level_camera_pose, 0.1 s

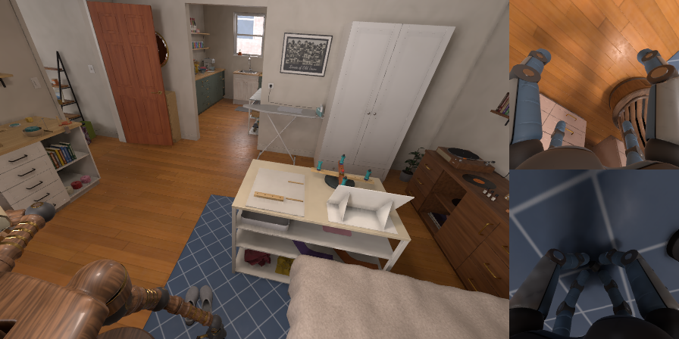R -155 1765 599, 0 100 0, 48 0 88, 32, tips 0 -26 179, 26 0 179, 0 26 179, -26 0 179. L -1335 1052 514, 0 100 0, 28 0 96, 195, tips 0 110 179, 110 0 179, 0 -110 179, -110 0 179. Base. Camera 1790, 3 53 85, 100 -6 0
R461941400500600500548500588032t500500500i500500500m500500500r500500500 L166763379500600500528500596195t500500500i500500500m500500500r500500500 B500500500

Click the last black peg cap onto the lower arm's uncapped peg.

R461941400500600500548500588029t500503500i497500500m500497500r502500500
